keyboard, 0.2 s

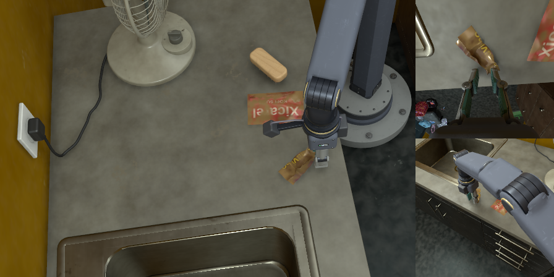R 64 1145 559, 0 100 0, -5 0 100, 25. Camera 1171, -12 88 47, 99 14 0

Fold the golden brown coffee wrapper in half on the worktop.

> a5 r19 w3 z15
